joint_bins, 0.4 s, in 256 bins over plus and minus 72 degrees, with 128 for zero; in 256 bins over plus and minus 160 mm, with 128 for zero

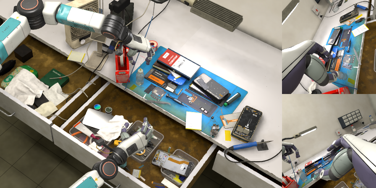R joints 72 7 -79 68 7 6 123, 618 261 150, -15 96 -24, 91 23 34, 56, tips 15 12 122, 21 84 123, 4 83 123, -13 84 120, -28 84 106. L joints 122 78 -110 89 70 -63 37, 572 540 179, 1 6 -100, -92 -39 -3, 40, tips 15 -20 122, 24 -75 123, 6 -75 123, -9 -32 78, -18 -32 70. Torso joints 298. Camera 786 -728 1521, -10 63 -77, 98 21 5

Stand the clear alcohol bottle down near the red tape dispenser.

done
